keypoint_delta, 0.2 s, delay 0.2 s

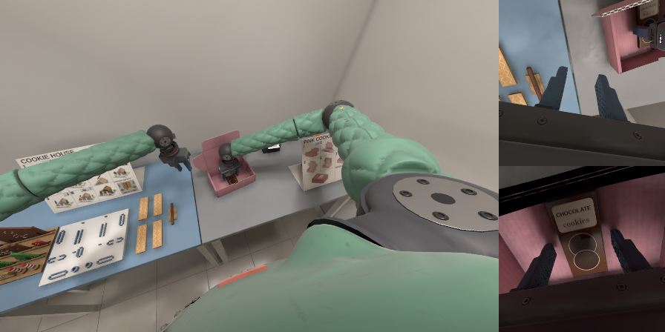R -107 798 576, 0 100 0, 88 0 47, 73. L -301 612 486, 12 99 7, 99 -12 -4, 38. Base. Head -29 50. Camera 828, 0 77 63, 100 0 0

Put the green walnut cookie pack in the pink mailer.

R531421516496499497504499502 L500500500 B500500500
